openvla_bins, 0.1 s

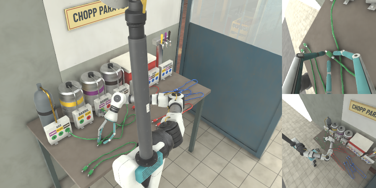R -253 295 1497, -40 92 4, 44 15 89, 34, tips 0 -23 199, 20 12 199, -20 11 200. Base. Camera 1973, 1 -79 -61

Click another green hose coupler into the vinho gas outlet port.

129 125 128 133 130 125 49 128 128 128 128 128 128 128 128 128 128 128 128
